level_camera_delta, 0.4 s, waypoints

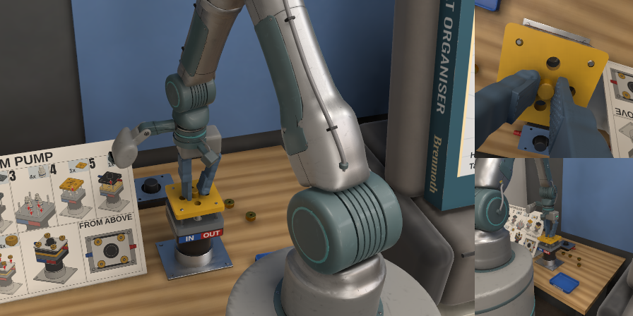R -56 896 1104, 1 100 0, -95 0 -32, 16. Base. Camera 1086, 3 59 81, 100 -5 0

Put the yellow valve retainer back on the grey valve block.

R500506500500500500494 B500500500
